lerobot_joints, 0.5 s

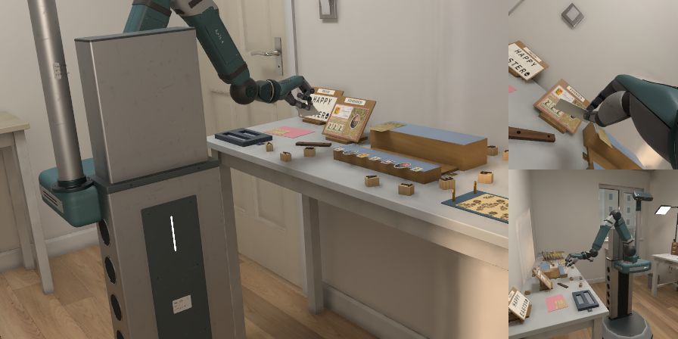R joints 90 20 133 -52 0, 75 -571 940, 0 -67 -74, 0 -74 67, 0, tips 15 39 124, 16 53 125, 6 44 70. Torso joints 527. Base. Camera -1353 520 1283, 81 -51 -28, -55 -83 -8
{"j1.pos": 89.9, "j2.pos": 20.1, "j3.pos": 132.6, "j4.pos": -51.9, "j5.pos": -0.2, "grip.pos": 0, "thumb_x.pos": 14.7, "thumb_y.pos": 39.4, "thumb_z.pos": 124.1, "index_x.pos": 16.5, "index_y.pos": 53.0, "index_z.pos": 125.0, "middle_x.pos": 6.5, "middle_y.pos": 43.5, "middle_z.pos": 70.0, "t1.pos": 527.4, "forward.pos": 0.0, "left.pos": 0.0, "turn_left.pos": 0.0}

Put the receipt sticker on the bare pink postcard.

{"j1.pos": 90.0, "j2.pos": 20.1, "j3.pos": 132.6, "j4.pos": -51.9, "j5.pos": -0.1, "grip.pos": 0, "thumb_x.pos": 14.9, "thumb_y.pos": 40.4, "thumb_z.pos": 123.7, "index_x.pos": 16.7, "index_y.pos": 51.6, "index_z.pos": 124.4, "middle_x.pos": 6.5, "middle_y.pos": 43.5, "middle_z.pos": 69.8, "t1.pos": 527.4, "forward.pos": 141.1, "left.pos": 0.1, "turn_left.pos": 0.1}
